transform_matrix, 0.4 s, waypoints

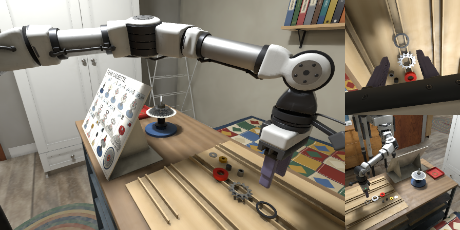R 708 -443 120, 0 0 -100, -100 3 0, 55. Base. Camera 345 -548 377, 56 74 -38, 80 -60 3
matrix: -0.030 -1.000 -0.005 0.708 -1.000 0.030 0.004 -0.443 -0.004 0.005 -1.000 0.120; gripper: 0.055
base: 0.000 0.000 0.000

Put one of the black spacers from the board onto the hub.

matrix: -0.035 -0.999 -0.002 0.708 -0.999 0.035 0.000 -0.451 0.000 0.002 -1.000 0.032
